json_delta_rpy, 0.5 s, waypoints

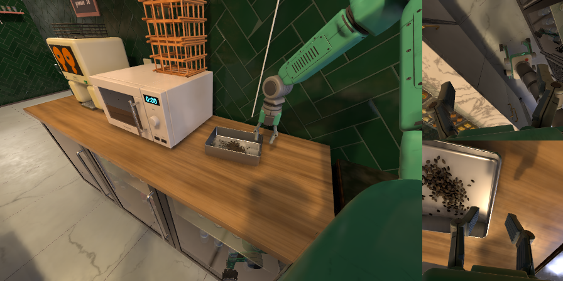R 413 -543 1051, 1 0 -100, -84 -54 -1, 46. L 456 277 1216, 0 0 -100, 0 -100 0, 116. Base. Head -36 36. Camera 114 -53 1428, 65 -47 -59, -59 -81 0

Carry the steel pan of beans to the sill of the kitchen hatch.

{"right": {"position": {"x": 3.0, "y": -0.3, "z": -59.1}, "rotation": {"roll": 0.1, "pitch": 0.2, "yaw": 1.7}}, "left": {"position": {"x": 0.3, "y": -0.5, "z": -0.1}}, "base": {"forward": 0.0, "left": -0.1, "turn_left": 0.0}}
